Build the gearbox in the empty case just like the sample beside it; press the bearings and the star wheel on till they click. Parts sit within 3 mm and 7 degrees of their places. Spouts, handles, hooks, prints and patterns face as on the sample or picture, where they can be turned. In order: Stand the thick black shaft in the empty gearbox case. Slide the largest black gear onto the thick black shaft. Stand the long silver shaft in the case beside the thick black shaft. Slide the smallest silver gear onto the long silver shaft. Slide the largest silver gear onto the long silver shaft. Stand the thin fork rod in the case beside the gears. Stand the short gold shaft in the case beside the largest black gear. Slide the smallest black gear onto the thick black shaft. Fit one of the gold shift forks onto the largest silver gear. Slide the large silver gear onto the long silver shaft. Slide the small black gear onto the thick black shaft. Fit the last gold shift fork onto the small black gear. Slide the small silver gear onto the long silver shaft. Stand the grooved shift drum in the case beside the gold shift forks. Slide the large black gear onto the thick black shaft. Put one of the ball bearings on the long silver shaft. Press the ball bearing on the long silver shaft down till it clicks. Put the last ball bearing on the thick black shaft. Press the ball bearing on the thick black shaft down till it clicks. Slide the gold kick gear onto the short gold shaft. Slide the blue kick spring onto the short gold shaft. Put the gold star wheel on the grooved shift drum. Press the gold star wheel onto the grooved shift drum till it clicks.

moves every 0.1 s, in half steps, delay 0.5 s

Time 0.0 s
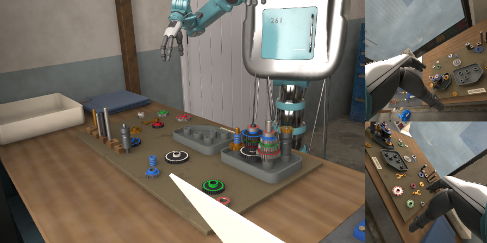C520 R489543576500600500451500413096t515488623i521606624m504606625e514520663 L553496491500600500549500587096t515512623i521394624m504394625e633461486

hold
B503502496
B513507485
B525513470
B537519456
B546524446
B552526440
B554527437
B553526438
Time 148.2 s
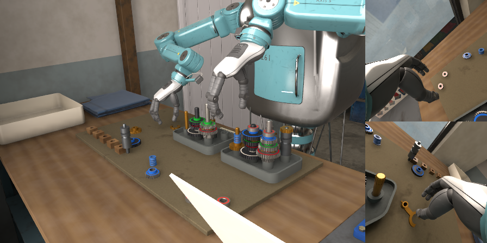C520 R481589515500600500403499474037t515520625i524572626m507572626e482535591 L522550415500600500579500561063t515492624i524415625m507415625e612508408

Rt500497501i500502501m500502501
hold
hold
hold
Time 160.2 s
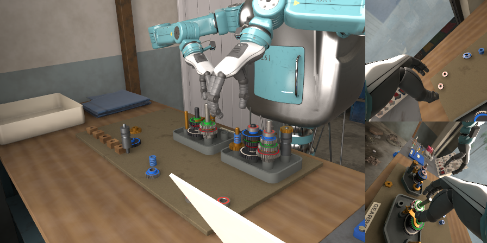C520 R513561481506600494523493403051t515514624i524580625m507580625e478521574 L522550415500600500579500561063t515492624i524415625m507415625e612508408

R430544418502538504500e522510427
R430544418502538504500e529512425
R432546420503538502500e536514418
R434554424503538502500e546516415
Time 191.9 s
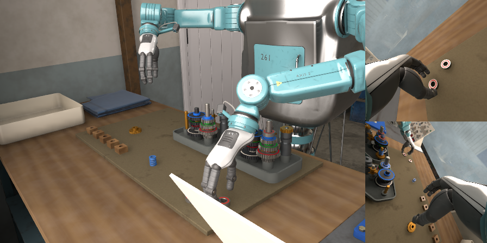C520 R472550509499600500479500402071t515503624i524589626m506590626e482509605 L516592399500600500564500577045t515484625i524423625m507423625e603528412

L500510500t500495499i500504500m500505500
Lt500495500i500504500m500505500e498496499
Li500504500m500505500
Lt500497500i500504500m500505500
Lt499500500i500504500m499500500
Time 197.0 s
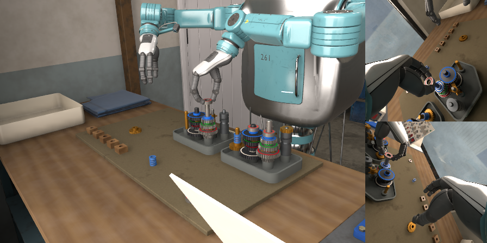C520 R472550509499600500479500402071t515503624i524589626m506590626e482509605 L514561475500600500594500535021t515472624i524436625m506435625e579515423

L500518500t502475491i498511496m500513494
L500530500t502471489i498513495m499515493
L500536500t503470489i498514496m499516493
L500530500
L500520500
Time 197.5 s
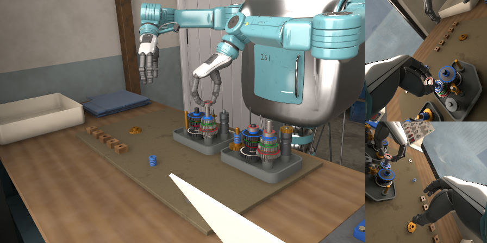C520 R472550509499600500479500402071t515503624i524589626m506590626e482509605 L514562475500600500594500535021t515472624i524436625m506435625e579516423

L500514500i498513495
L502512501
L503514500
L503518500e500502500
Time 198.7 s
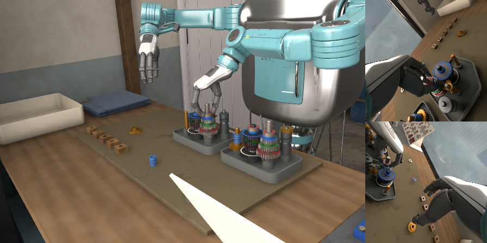C520 R472550509499600500479500402071t515503624i524589626m506590626e482509605 L514571476499600500594501535019t515471624i523438624m506436624e580521423

L503508500
hold
hold
L501504498t501484495i499507498m500508497
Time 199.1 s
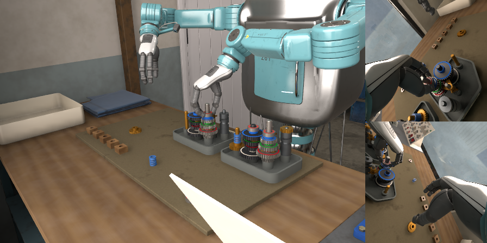C520 R472550509499600500479500402071t515503624i524589626m506590626e482509605 L514571475499600500594501535020t515471624i523438624m506435625e579521423

L501498498t500501500i500501500m500501500
Li500499500m500499500
Lt500501500i500498500m500498500
L502498501t500501500i500498500m500498500
L502496501t500502500i500497500m500497500
L500486500t500505500i500494500m500495500
L500478500t500504500i500494500
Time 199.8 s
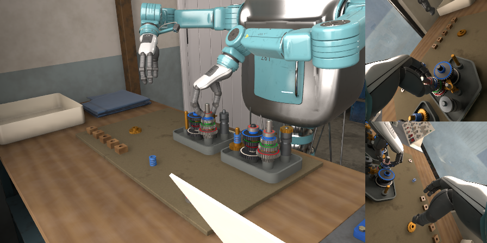C520 R472550509499600500479500402071t515503624i524589626m506590626e482509605 L514571475500600500594500535022t515473624i524437625m506435625e580520423

L500482500t500502500i500496500m500498500
hold
hold
hold
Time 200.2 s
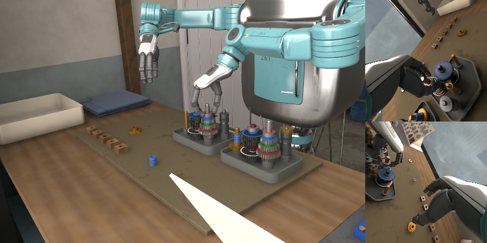C520 R472550509499600500479500402071t515503624i524589626m506590626e482509605 L514570475500600500594500535026t515475624i524434625m506432625e580520423

L498500499t500494500i500504500m500505500
Li500509500
L498500499i500506500
Lt500496500m500505500
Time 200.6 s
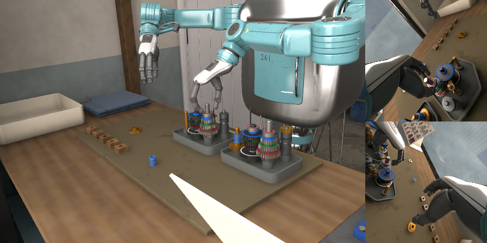C520 R472550509499600500479500402071t515503624i524589626m506590626e482509605 L514567475500600500594500535034t515478624i524429625m506429625e579519423

Lt501500500i500499500m500500501
L500502500t501493498i500503499m500503499
L500504500t500499500i500501501m500502500
L500506500t500495499i500501500m500504499
L500510500t501487496i499505498m500507497
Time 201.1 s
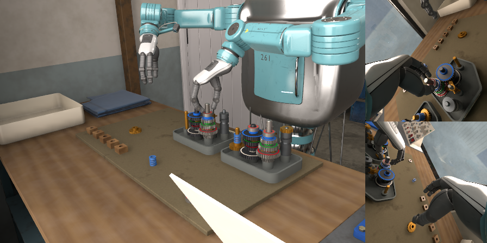C520 R472550509499600500479500402071t515503624i524589626m506590626e482509605 L514567475500600500594500535023t515472624i524436625m506433625e579519423

L502512501t500501500i500501500m500501500
L502516501t500494498i499504499m500503499
L503520500t501491497i499505499m500504499
L504528501
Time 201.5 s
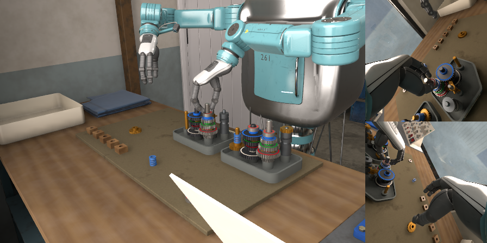C520 R472550509499600500479500402071t515503624i524589626m506590626e482509605 L514568475500600500594500535017t516469624i524437625m506437625e579519423

L506534499t501492498
L506536499
Lt501494499i500503500m500502500
hold
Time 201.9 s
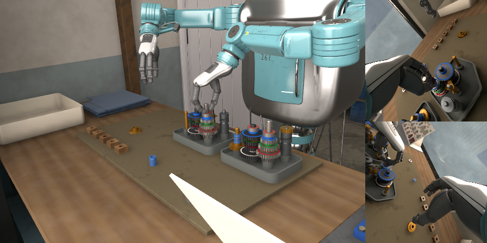C520 R472549509499600500479500402071t515503624i524589626m506590626e482509605 L514569475499600500594501535009t515464622i523440624m506440624e580520423

Lt501495499
Lt500496500i500502500m500501500
L504528498t500498500
L502514497t500499500i500501500m499500500
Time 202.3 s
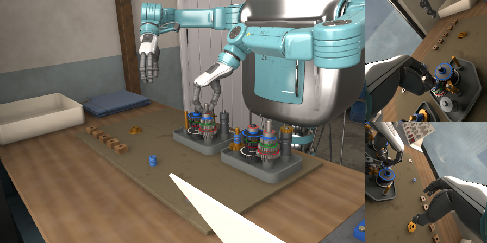C520 R472549509499600500479500402071t515503624i524589626m506590626e482509605 L514569476498600500594502535007t516463622i523440624m506441623e580520423

L500504497t500501500e497490500
L500494497t500501501i500499500m500499500
L500490497i500500501
L498490499
Li500501500m500501500
Lt500501500
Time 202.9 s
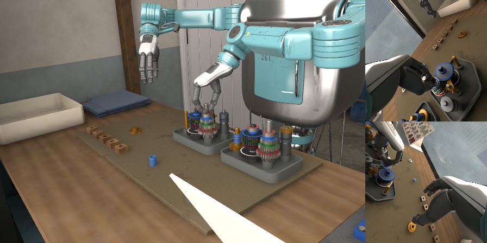C520 R472550509499600500479500402071t515503624i524589626m506590626e482509605 L514569475499600500594501535008t516463622i523440624m506441624e580520423

Lm500501501
L500498500
L500486500
L499474492i500499500m500499499
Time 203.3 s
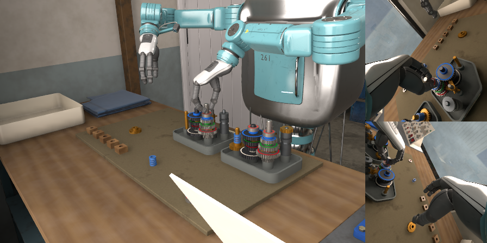C520 R472549509499600500479500402071t515503624i524589626m506590626e482509605 L514567475500600500594500535010t516465623i523440625m506440624e580518423

L492478463t500501500i500498500m500498499
L487494429t500502500i500497500m500497499
L480514404t500502500i500497500m500496500
L478528393t500508501i500492501m500492501
L476534389t500514500i500487500m500486501e546508474
L477534388t500514500i500488500m500488501
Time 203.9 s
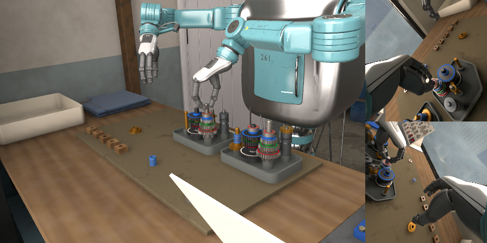C520 R472550509499600500479500402071t515503624i524589626m506590626e482509605 L514564474500600500594500535011t515466624i524440625m506440624e581516422

L477532388t500509500i500492500
L479534389m500497500
L477534391
L475536391t500501500m500499500
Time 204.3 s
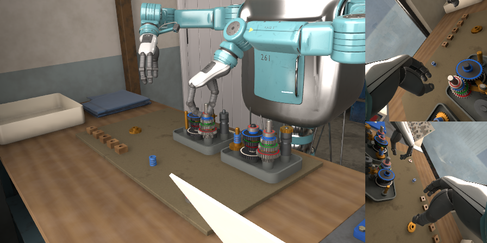C520 R472550509499600500479500402071t515503624i524589626m506590626e482509605 L510566457500600500594500535018t515469624i524436625m506436624e589518417

L476542392e495510504
L479550402500498500500
L485556425
L489558453
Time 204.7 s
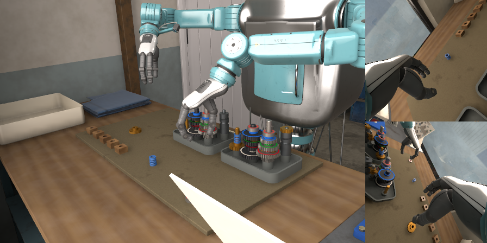C520 R472550509499600500479500402071t515503624i524589626m506590626e482509605 L505573434500600500594500535043t515482624i524424625m506424625e596520413

L495546477
L497528493
L500514500
hold
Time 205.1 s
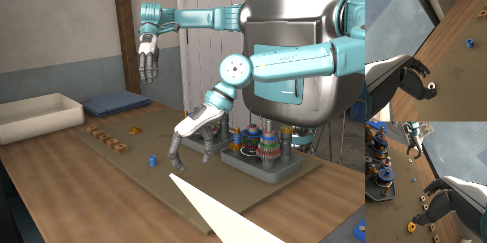C520 R472550509499600500479500402071t515503624i524589626m506590626e482509605 L500583410501600500594499535045t515483624i524423625m506423625e594524415

hold
hold
hold
L497514500t500495500i500505500m500505500
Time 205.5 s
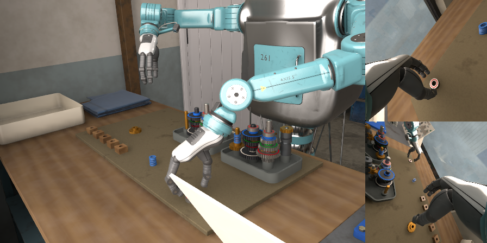C520 R472550509499600500479500402071t515503624i524589626m506590626e482509605 L499591405500600500594499535045t515483624i524423625m506423625e593527416

L497526500499502502500
L499528502i500505500
L500518500t500496500i500505500m500505500
L499510502i500505500
Lt500497500i500505500m500505500
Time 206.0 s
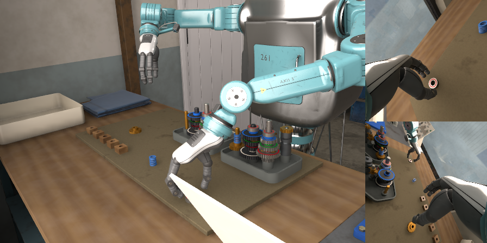C520 R472550509499600500479500402071t515503624i524589626m506590626e482509605 L499592405500600500594500535045t515483624i524423625m506423625e593528416

Lt500496500i500505500m500505500
Li500505500m500505500
Lt500495500i500505500m500505500
Lt500495500i500505500m500505500
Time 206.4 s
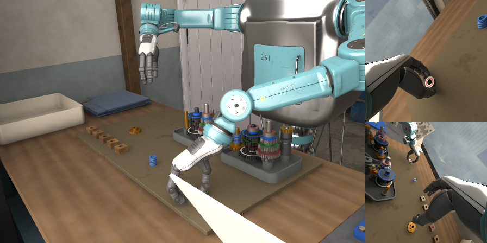C520 R472550509499600500479500402071t515503624i524589626m506590626e482509605 L499596405500600500594500535034t515478624i524429625m506429625e592530417

L500502497t500499500i500506500m500502500
Lt501495499i500502499
Lt501490498i499503499m500503499
Lt501484497i499504498m500505498
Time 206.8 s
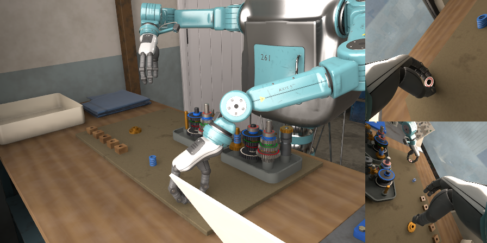C520 R472550509499600500479500402071t515503624i524589626m506590626e482509605 L499597406500600500594500535027t515477624i524435626m506435625e592531417

L500502500t501484496i499505498m500505497
Lt501484496i499507498m500507497
hold
L500494500
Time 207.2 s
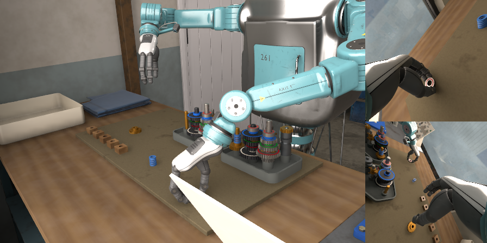C520 R472550509499600500479500402071t515503624i524589626m506590626e482509605 L499596406500600500594500535024t515478625i524439626m506438626e592531417

L500480500
L500460507t501487497i499506498m499506498
L501442523t501490498i499505498
L503434544e509464487
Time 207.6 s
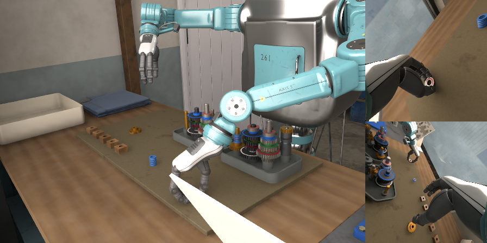C520 R472550509499600500479500402071t515503624i524589626m506590626e482509605 L499597406500600500594500535022t515475624i524439625m507438625e592531417

L507436566e508464489
L508446585t501489498m500505498e502472494
L509454595t501488498i499506499m500506498e496480499
L507458596t501486497e488482503
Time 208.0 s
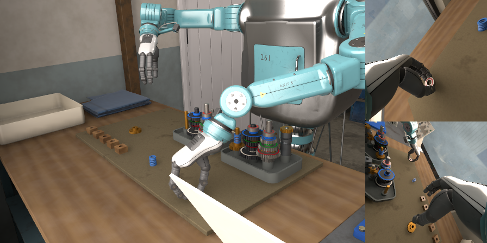C520 R472550509499600500479500402071t515503624i524589626m506590626e482509605 L499593406500600500594500535022t515475624i524439626m507437625e593529416

L506458598t501485496i499507498m500507497
L508462599
L509460597
L509462597
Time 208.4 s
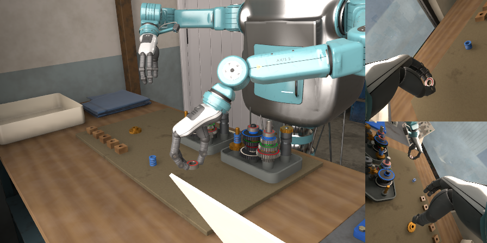C520 R472550509499600500479500402071t515503624i524589626m506590626e482509605 L500580419499600499594501535022t515475624i524439625m506438625e595522414

L509460597
L506460598t501487497i499506498m499506498e457476526
L506460598t501489498i499505499e454472531
L508466599e448478539
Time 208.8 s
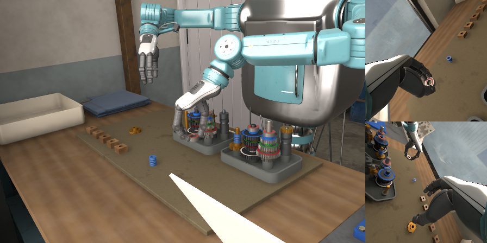C520 R472550509500600500479500402071t515503624i524589626m506590626e482509605 L502571439499600499594501535021t515475624i524439626m507438625e591519415

L510472600e445484547
L509492590i499506498e453494545
L506522571e463510538
L505538545t501487497
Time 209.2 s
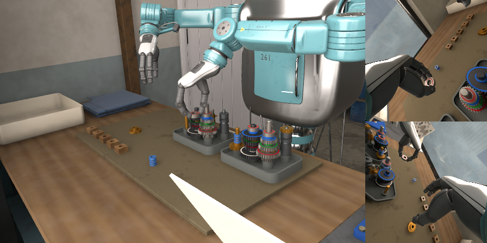C520 R472550509499600500479500402071t515503624i524589626m506590626e482509605 L503563459499600500594501535021t515475624i524439625m507438625e583516420

L500538520t501489497i499505498m500505498
L499522504
L500514500
hold
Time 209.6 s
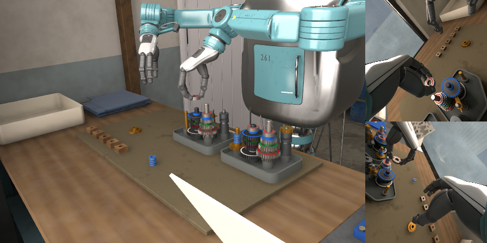C520 R472550509499600500479500402071t515503624i524589626m506590626e482509605 L505558479499600499594501535022t515475625i524439626m506438625e573512429

hold
hold
hold
hold
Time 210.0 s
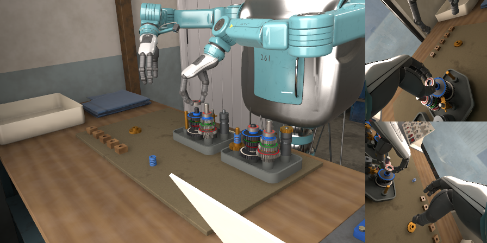C520 R472550509499600500479500402071t515503624i524589626m506590626e482509605 L506565485500600500594501535022t515475624i524439625m506438625e570516432

hold
L501502498
L501504498
L500508500
L500510500
L500512500
L500510500
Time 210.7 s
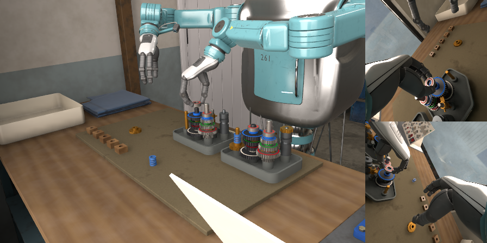C520 R472550509499600500479500402071t515503624i524589626m506590626e482509605 L506565485500600500594501535022t515475624i524439625m506438625e570516432

L500506500
hold
hold
L500502500
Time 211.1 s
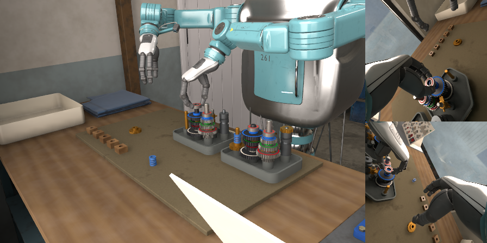C520 R472550509499600500479500402071t515503624i524589626m506590626e482509605 L506567485500600500594500535022t515475624i524439625m506438625e570518432

L500508500t501483496i499507498m500508497
L500516500t502477493i498511496m499511495
L500516500t502476493
L500514500
L502512501
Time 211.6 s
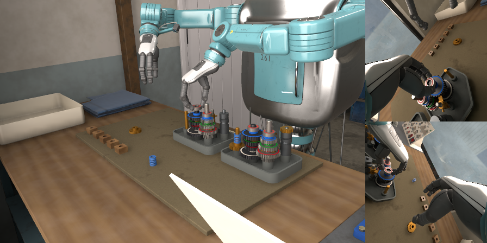C520 R472550509499600500479500402071t515503624i524589626m506590626e482509605 L506568485500600500594501535022t515475624i524439625m506438625e570518432

L503516500t502474492i498512496m500512495
L503520500t503471490i497513495m500514494
L503524500t503468489i497514495m499515494
hold
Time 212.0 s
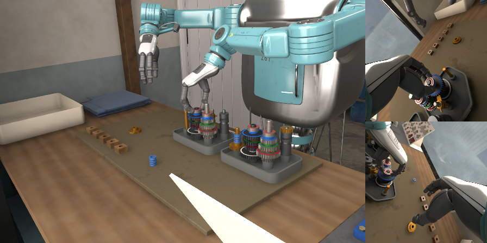C520 R472550509499600500479500402071t515503624i524589626m506590626e482509605 L506571485499600500594501535020t515475624i524440625m506438625e570520432

Lm499514494
L504514498i498514495
L504506498
L501506498
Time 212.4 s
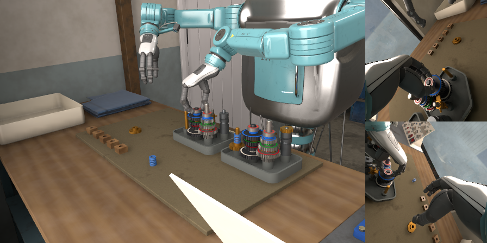C520 R472549509499600500479500402071t515503624i524589626m506590626e482509605 L506571485499600500594501535020t515475624i524440625m507438625e570520432

hold
hold
hold
L503502500t503475492i498511496m500511495
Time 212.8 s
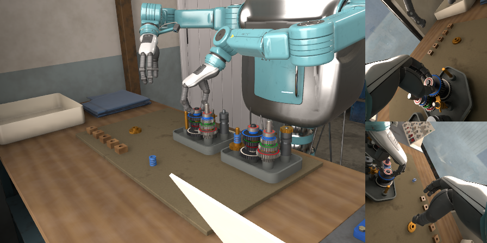C520 R472550509499600500479500402071t515503624i524589626m506590626e482509605 L506571485499600500594501535020t515474624i524441625m506439625e570520432

L503498500t501491498i499504499m500504499
Lt500501500i500499500m500499500
Lt500501500i500499500
L500500500t500501500i500498500m500498500
L500496500t500502500i500498500m500498500
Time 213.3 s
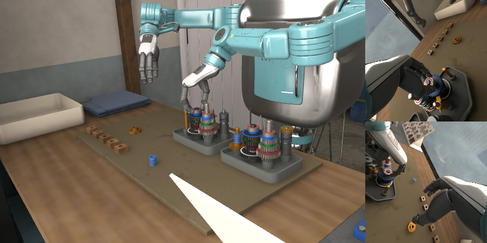C520 R472550509499600500479500402071t515503624i524589626m506590626e482509605 L506571485499600500594501535020t515474624i524441625m506438625e570520432

L500486500t500505500i500493500m500494500e500486500
L500476500i499490500m500493500e498480499
L500482500t500501500i499492500
L500494500t500498500
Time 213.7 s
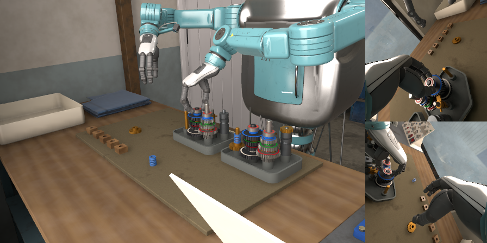C520 R472550509499600500479500402071t515503624i524589626m506590626e482509605 L506571485500600500594501535024t515477625i525438625m506436625e570520432

Li500499500
hold
hold
Lt500494500i500505500m500505500
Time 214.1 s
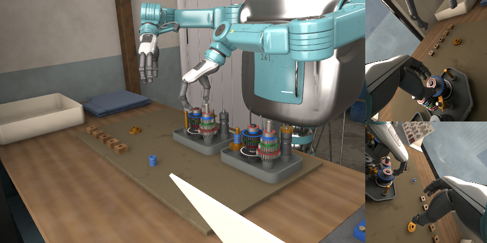C520 R472550509499600500479500402071t515503624i524589626m506590626e482509605 L506567485499600500594501535035t515481625i524431625m506430625e570518432

L503500500
Lt500494500i500505500m500505500
Lt500495500i500505500m500505500
Lt500498500i500502500m500501500
Lt501488497i499506499m500506498
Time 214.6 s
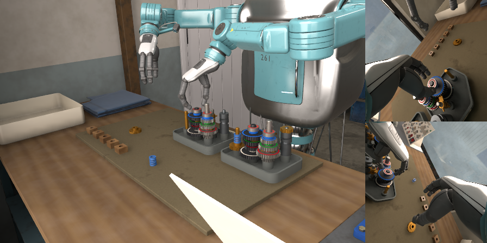C520 R472550509499600500479500402071t515503624i524589626m506590626e482509605 L506567485500600500594501535035t515478625i524429625m506429625e570517432

L500504500t500498500i500501500m500501500
L500506500t501490497i499505498m500505498
L500510500t500504501i501500500m500500501
L502512501t500503501
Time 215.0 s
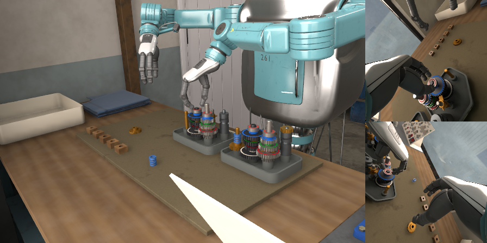C520 R472550509499600500479500402071t515503624i524589626m506590626e482509605 L506567485500600500594501535021t515471625i524435626m506435625e570517432

L503516500
L504520501t499504502
L504528501t499505501m500498501
L504536501t499506501
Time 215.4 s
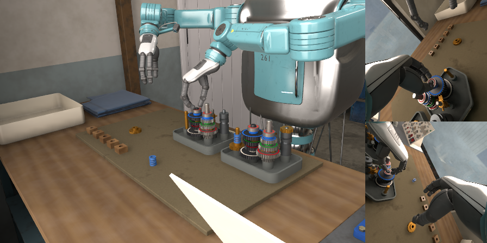C520 R472550509499600500479500402071t515503624i524589626m506590626e482509605 L506568485500600500594501535010t516464623i523439624m506439624e570518432

L506536499m500497501
Lt499506502m501497502
Lt500506502m501497502
Lt500500501i499501500m500500501
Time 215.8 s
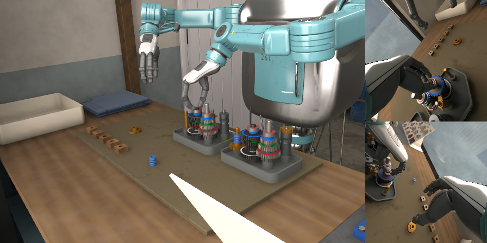C520 R472549509499600500479500402071t515503624i524589626m506590626e482509605 L506569485498600500594502535011t516465624i524438625m506439624e570518432

Lt500498500i499502500
L503528500
L501514498m500501501
L500504497m500502500
L498494499t500499500i500501500
L498490499t500498500m500502500
